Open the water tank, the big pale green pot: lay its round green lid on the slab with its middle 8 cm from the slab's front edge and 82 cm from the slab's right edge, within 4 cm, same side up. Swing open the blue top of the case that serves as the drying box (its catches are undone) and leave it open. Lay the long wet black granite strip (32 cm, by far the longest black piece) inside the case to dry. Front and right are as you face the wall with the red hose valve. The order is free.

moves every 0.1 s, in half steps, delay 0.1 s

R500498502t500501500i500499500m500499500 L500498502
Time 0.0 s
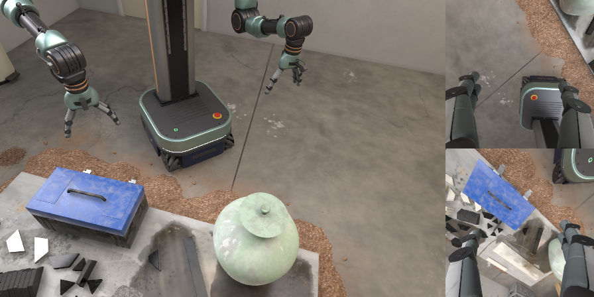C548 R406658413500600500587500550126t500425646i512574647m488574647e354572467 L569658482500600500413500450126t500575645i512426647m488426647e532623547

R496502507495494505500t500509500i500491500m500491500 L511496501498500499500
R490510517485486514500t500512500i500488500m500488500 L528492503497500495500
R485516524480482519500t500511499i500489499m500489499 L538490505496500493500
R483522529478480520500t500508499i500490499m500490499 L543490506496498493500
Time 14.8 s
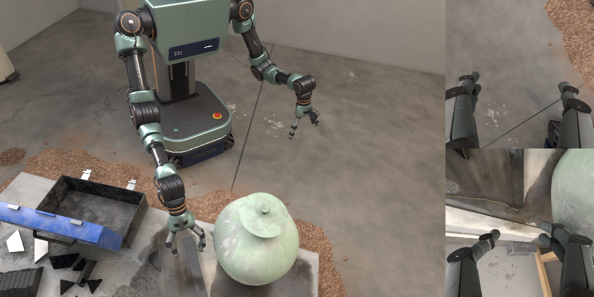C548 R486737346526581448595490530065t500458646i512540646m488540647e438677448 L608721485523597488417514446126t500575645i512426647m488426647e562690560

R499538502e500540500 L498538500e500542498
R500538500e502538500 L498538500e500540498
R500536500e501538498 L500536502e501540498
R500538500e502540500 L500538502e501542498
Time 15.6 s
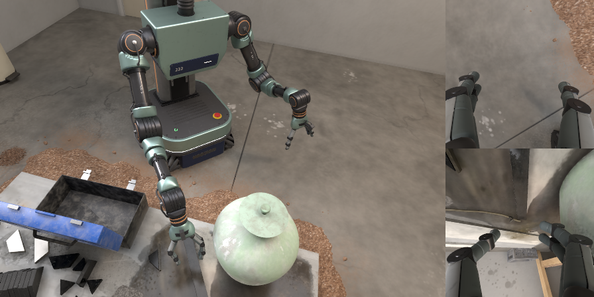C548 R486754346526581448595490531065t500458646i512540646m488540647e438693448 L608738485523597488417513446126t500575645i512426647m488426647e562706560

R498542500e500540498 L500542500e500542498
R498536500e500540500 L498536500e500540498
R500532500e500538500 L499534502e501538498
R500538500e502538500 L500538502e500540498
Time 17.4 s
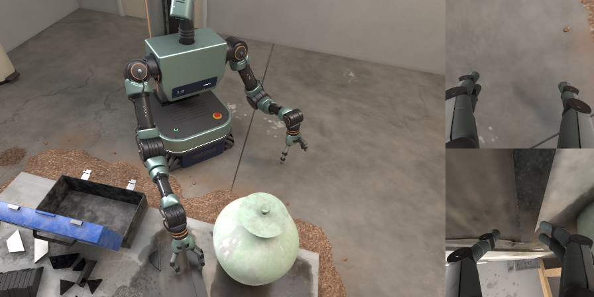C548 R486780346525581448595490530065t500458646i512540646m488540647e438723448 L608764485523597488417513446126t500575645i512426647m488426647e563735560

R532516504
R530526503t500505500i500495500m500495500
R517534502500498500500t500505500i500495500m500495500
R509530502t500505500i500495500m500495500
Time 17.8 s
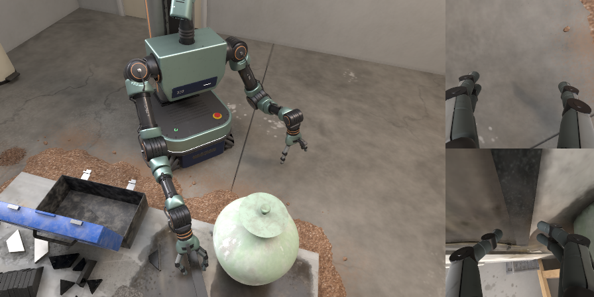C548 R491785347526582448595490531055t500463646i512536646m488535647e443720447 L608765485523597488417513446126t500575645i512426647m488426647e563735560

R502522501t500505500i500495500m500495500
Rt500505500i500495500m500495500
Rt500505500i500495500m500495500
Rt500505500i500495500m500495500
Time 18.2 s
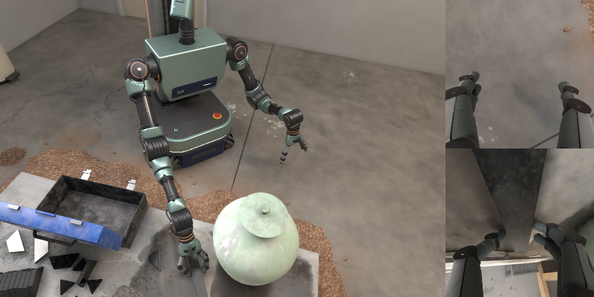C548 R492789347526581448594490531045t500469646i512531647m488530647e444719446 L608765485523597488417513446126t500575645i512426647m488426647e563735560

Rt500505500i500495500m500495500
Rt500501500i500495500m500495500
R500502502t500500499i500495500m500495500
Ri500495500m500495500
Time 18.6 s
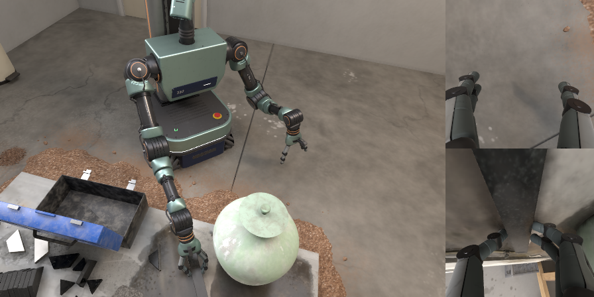C548 R492789347526581448594490531037t500472646i512527647m488524647e444719446 L608765485523597488417513446126t500575645i512426647m488426647e563735560

Ri500495500m500495500
R498502500t500501500i500494500m500495500
Rt500500501m500495500
Ri500494500m500499500
Ri500493500
Rt500514496i500489497m500490496
Rt500527490i500480493m500480492
Rt500536483i500472488m500472487
hold
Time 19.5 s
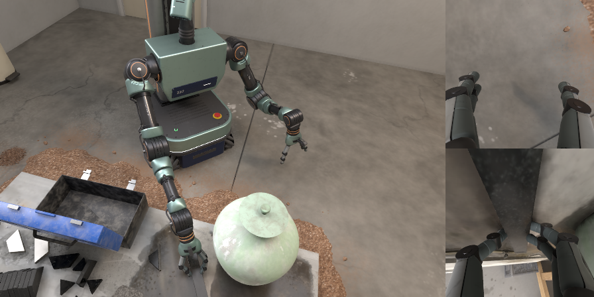C548 R492789347527581448594489532031t500472645i512522647m488519647e444719446 L608765485523597488417513446126t500575645i512426647m488426647e563735560

R496502501m500470486
R496494501e502490500 L500490500e500492498
R496478501500502502500e502474500 L500474500e500476498
R498458500e502462500 L500456500e501462498
R501438498e500460502 L500446502e503456497
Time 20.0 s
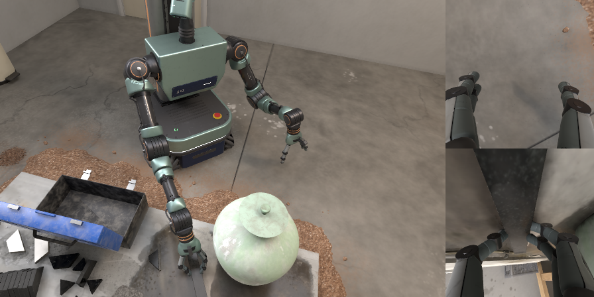C548 R491788347526582449594489531031t500473645i512523647m488519647e443717446 L608762485523597488417514446126t500575645i512426647m488426647e563732560

R501438498e499460502 L500448502e503456497
R500446500i500471488m500469485e499462502 L498458500e500460498
R500450500e498460500 L498458500e497460497
R500452500e500458500 L500458500e498460499
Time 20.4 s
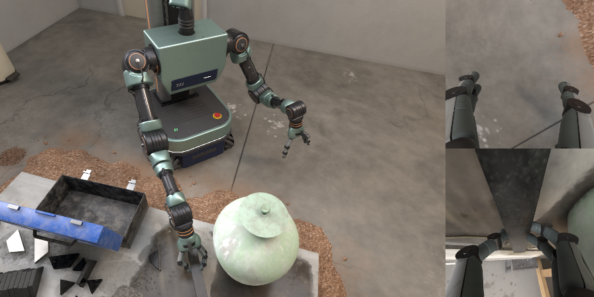C548 R492775347526582448595490531031t500473645i512523647m488519648e443706447 L608750485523597488417513446126t500575645i512426647m488426647e563721560

R500454500e501456498 L500460502e498460499
R500466500e503454495 L500470502e494462500
R500480500e505466495 Le494478500
Re503488497
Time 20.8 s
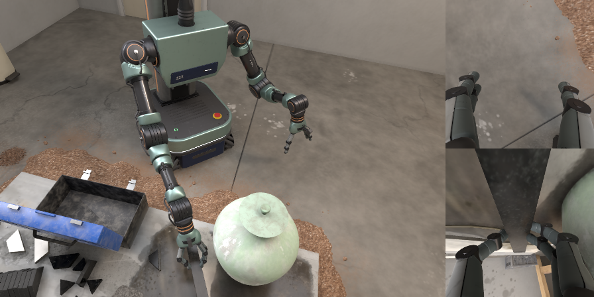C548 R492768347526582448595490531031t500473645i512523647m488519648e444697446 L608743485523597488417514446126t500575645i512426647m488426647e563713560

hold
Rt500533485
hold
R499494502
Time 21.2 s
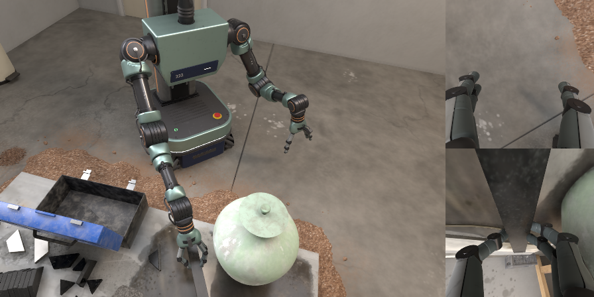C548 R492768347526582448595490531031t500473645i512523647m488519648e444697446 L608744486523597488417514446126t500575645i512426647m488426647e563713560

R488488517500494500500
R476480535500486500500
R466480552
R463484565498506499500
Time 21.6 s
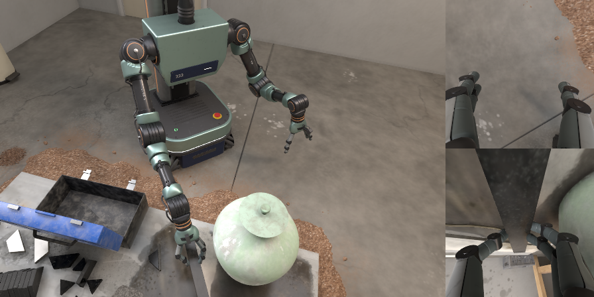C548 R489767351528582450593490536031t500473645i512523647m488519648e439703450 L608744485523597488417513446126t500575645i512426647m488426647e563713560

R456488577500518498500
R451486585500526500500
R445484592500534500500
R444484590500538500500
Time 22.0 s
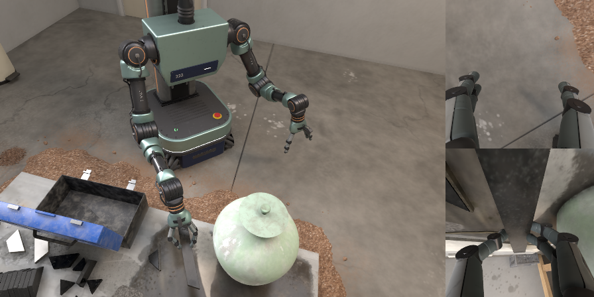C548 R478764369521582446597489522031t500473645i512523647m488519648e426718473 L608743486523597488417514446126t500575645i512426647m488426647e563713560

R444482588500538500500
R445476586498538500500
R445470584498540500500
R445464578500540500500t500532486i500471487m500469484
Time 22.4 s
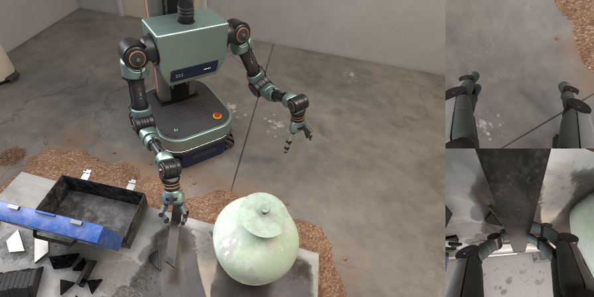C548 R465761388506581442599489495031t500473645i512523647m488519648e421723492 L608743486523597488417514446126t500575645i512426647m488426647e563713560

R441456577500540500500
R437448568500538500500
R432444556500538500500
R421440545500540502500
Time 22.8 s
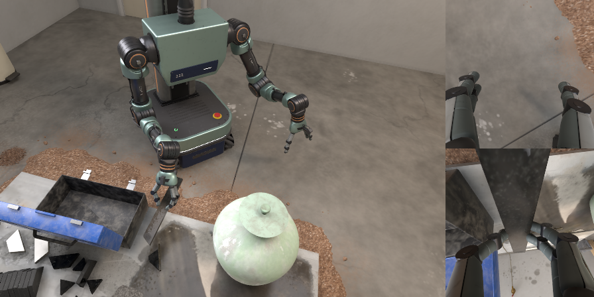C548 R452751404489582443594489466031t500473645i512523647m488519648e418723504 L608743486523597488417513446126t500575645i512426647m488426647e563713560

R413444532500540502500
R406454520500538500500
R399462509500538500500
R397472499500538502500
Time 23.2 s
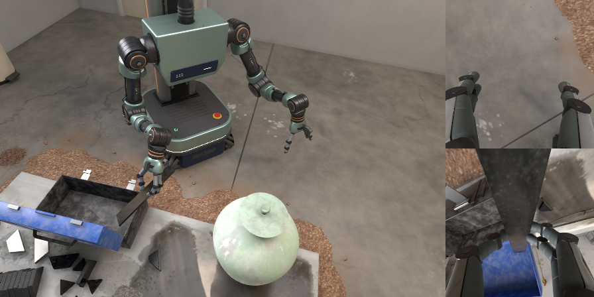C548 R435742410476582448582489444031t500473645i512523647m488519648e406721501 L608743486523597488417513446126t500575645i512426647m488426647e563713560

R396480495499538502500
R397492491499538502500
R398500489500538500500
R400510486500540500500
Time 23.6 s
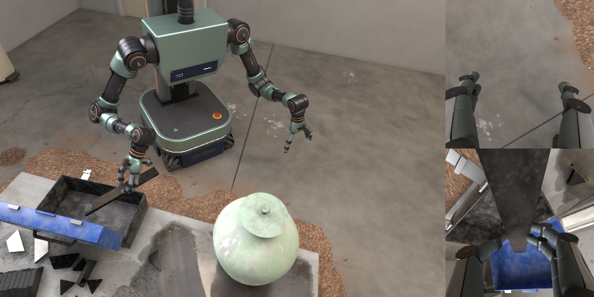C548 R413739409462582457564489424031t500473645i512523647m488519648e376708486 L608743485523597488417514446126t500575645i512426647m488426647e563713560

R408518486500540500500
R418532488500540500500m500468483
R429544487500538500500
R443564488498538500500
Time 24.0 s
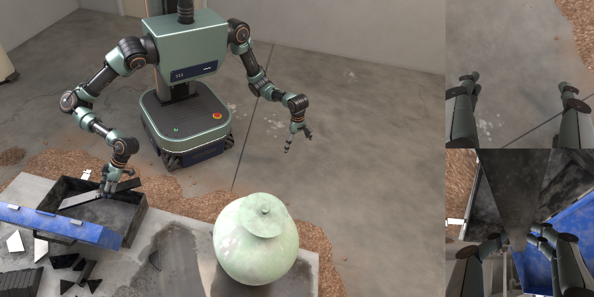C548 R390746406450582472535490407031t500473645i512523647m488519648e361689475 L608743486523597488417514446126t500575645i512426647m488426647e563713560

R456578490498536500500
R470592495500534500500 L500498500
R481598497500528500500
R491594498498520500500
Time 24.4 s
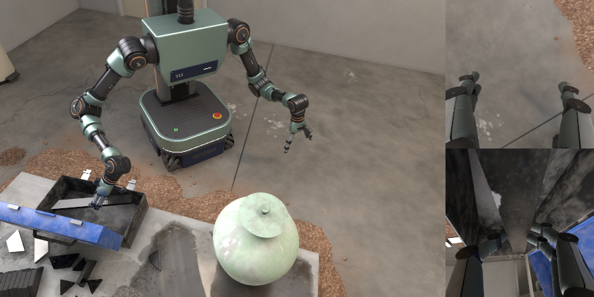C548 R381762405445582485512490401031t500473645i512523647m488519648e369700478 L608743485523597488417514446126t500575645i512426647m488426647e563713560

R498586499498512500500
R502570500498506500500
R502554500500504500500
R502536500
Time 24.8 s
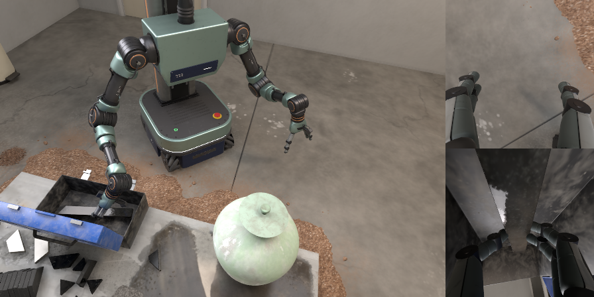C548 R380782405443582491500490401031t500473645i512523647m488519648e382710480 L608743485523597488417514446126t500575645i512426647m488426647e563713560

R502522500
R502508500
hold
hold
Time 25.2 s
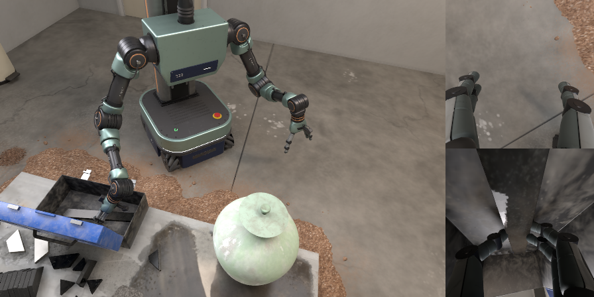C548 R380788405443582492499490401031t500473645i512523647m488519647e387712479 L608743485523597488417514446126t500575645i512426647m488426647e563713560

R500496500500500500500
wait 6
Rt500532487m500468482
R500498500t500523492i500479492m500476489
Rt500507498i500494498m500493497
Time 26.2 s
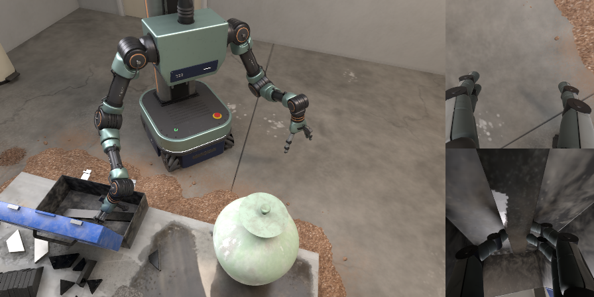C548 R380788405443582492499490401031t500473645i512523647m488518647e387712479 L608743485523597488417514446126t500575645i512426647m488426647e563713560

Rt500499500i500501500m500501500
Rt500498500i500502500m500503500
Rt500498500i500503500m500504500
Rt500497500i500505500m500506500
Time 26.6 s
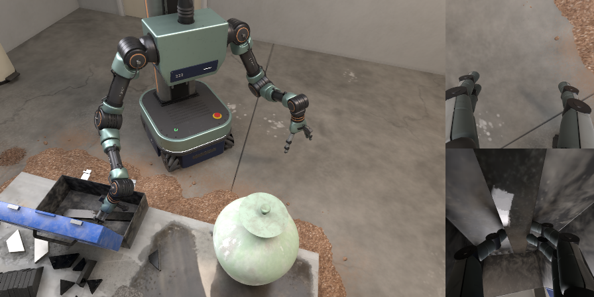C548 R380788405443582492499489401036t500470645i512525647m488520647e387712479 L608743485523597488417514446126t500575645i512426647m488426647e563713560

Rt500492500i500509500m500514500
Rt500493500i500507499m500512499
Rt500498500m500508499
Rt500503500
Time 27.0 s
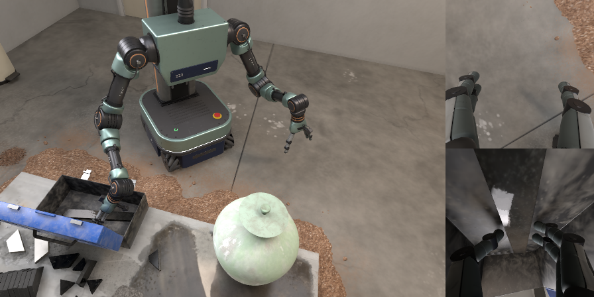C548 R380788405443582492499490401052t500463645i512533647m488532647e387712479 L608743485523597488417514446126t500575645i512426647m488426647e563713560

Rt500503500
hold
hold
R500494500
R502492500m500499500
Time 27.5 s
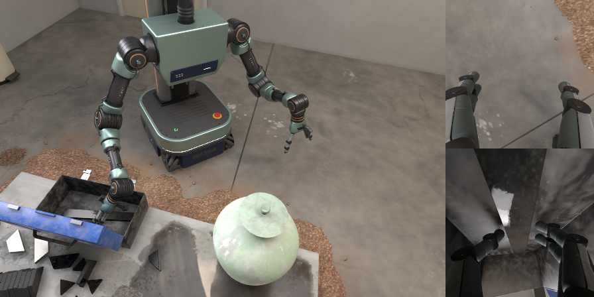C548 R380788405443582492499490401051t500466645i512534646m488534646e386712479 L608743485523597488417514446126t500575645i512426647m488426647e563713560

hold
hold
R500494500t500499500i500501500m500501500
R500468500t500495500i500505500m500505500
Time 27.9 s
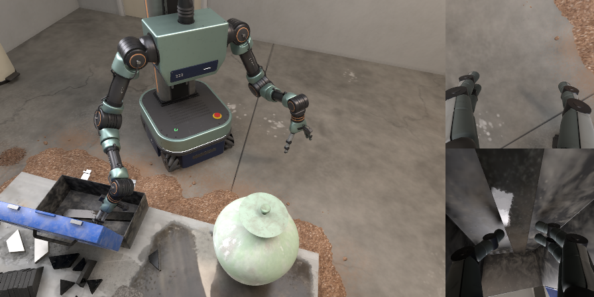C548 R380787405443582492499490401051t500466645i512534646m488533646e386712479 L608743485523597488417514446126t500575645i512426647m488426647e563713560

R503440497500498500500
R519418485500490498500i500503500
R537412474501482496500
R550412463501474496500
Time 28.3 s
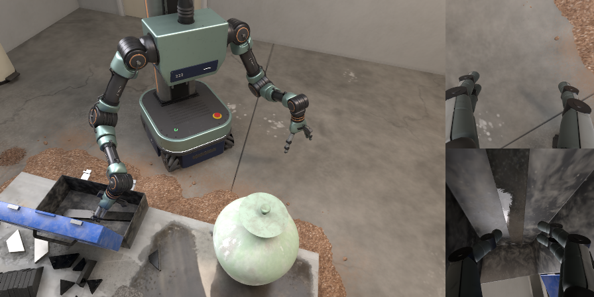C548 R382776403444582490503489401059t500461645i512538646m488537646e381709479 L608743485523597488417514446126t500575645i512426647m488426647e563713560

R557420455500470494500
R562424453500466494500
R566426452500466494500
R569430454501466496500
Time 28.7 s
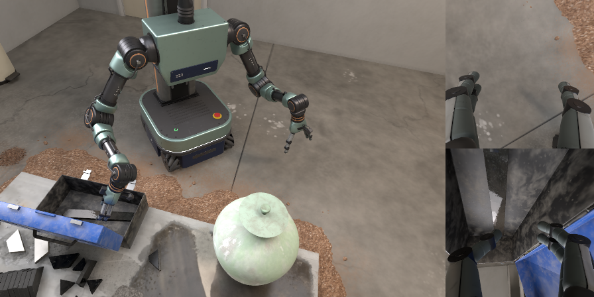C548 R396757393452585477527489404060t500461645i512538646m488538646e381706472 L608743485523597488417514446126t500575645i512426647m488426647e563713560

R571430453501464496500
R572430457499464496500
R574430459499462496500
R575432462500464498500
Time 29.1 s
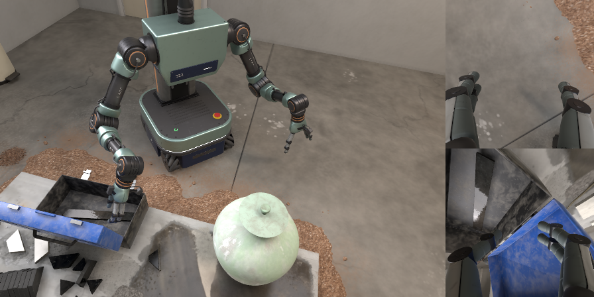C548 R412742382463586466551488415060t500461645i512538646m488538646e390708465 L608743485523597488417514446126t500575645i512426647m488426647e563713560

R579432463500462500500
R581436469499462502500
R583438477497464503500
R586440482497464505500
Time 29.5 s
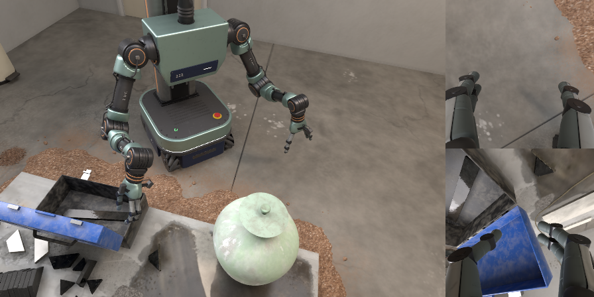C548 R427729375472586457571488431060t500461645i512538646m488538646e401709460 L608743485523597488417514446126t500575645i512426647m488426647e563713560

R588442488498464507500
R591444493496462509500
R594446497496462509500
R593450501496464509500
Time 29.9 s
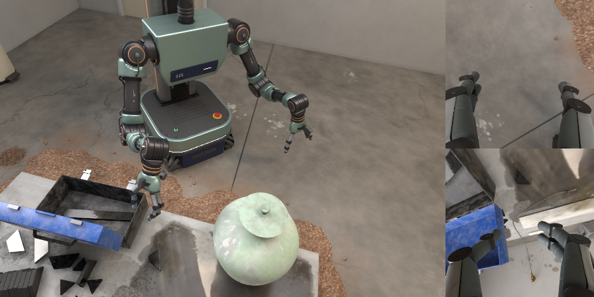C548 R447716372481584449588491453060t500461645i512538646m488538646e421710457 L608743485523597488417514446126t500575645i512426647m488426647e563713560

R596450503496464509500
R596450503496464509500
R598450504496464509500
R598450502498464509500
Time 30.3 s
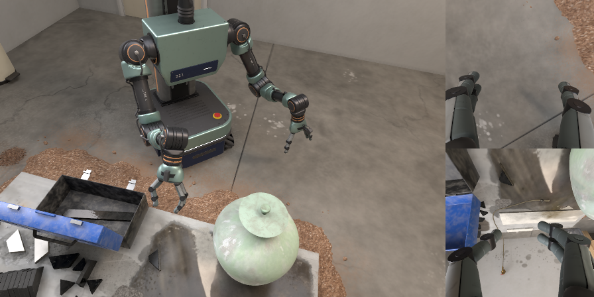C548 R468705372490582443598497479060t500461645i512538646m488538646e442708458 L608743485523597488417514446126t500575645i512426647m488426647e563713560

R597448498498462509500
R594448497500464506500
R592450495501464504500
R593450493501464504500
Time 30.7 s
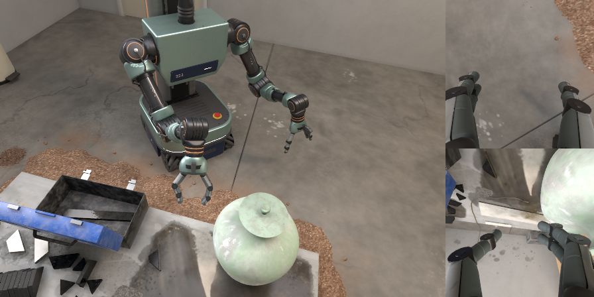C548 R493693372503581441599504510060t500461645i512538646m488538646e462697457 L608743485523597488417513446126t500575645i512426647m488426647e563713560

R595448491501464504500
R594446489502464501500
R592448487502464501500
R596448486502462501500
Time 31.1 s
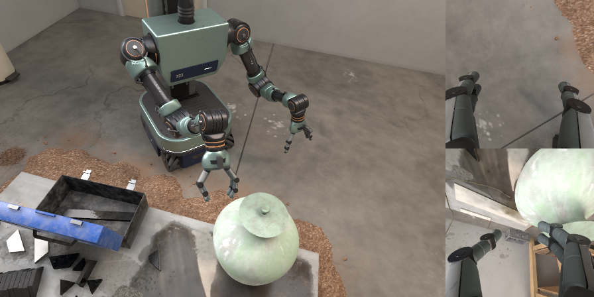C548 R514682370516582445593506536060t500461645i512538646m488538646e471683452 L608743485523597488417513446126t500575645i512426647m488426647e563713560

R595450484502462501500
R586456482504466501500
R576466481504472501500
R559490479502480500500
